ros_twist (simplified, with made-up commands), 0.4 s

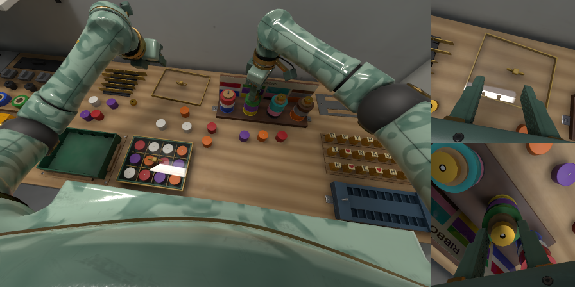R 550 -69 113, -1 0 -100, -91 41 1, 37. L 575 273 181, 57 -1 -82, 0 -100 1, 47. Base. Camera 122 9 568, 43 6 -90, 14 -99 0

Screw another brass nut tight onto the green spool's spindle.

right_twist: {linear: {x: 0.000, y: 0.000, z: -0.001}, angular: {x: 0.03, y: -0.02, z: 2.19}}
right_gripper: {position: 0.037}
left_twist: {linear: {x: 0.000, y: 0.000, z: 0.000}, angular: {x: 0.00, y: 0.00, z: 0.00}}
left_gripper: {position: 0.047}
cmd_vel: {linear: {x: 0.000, y: 0.000}, angular: {z: 0.000}}
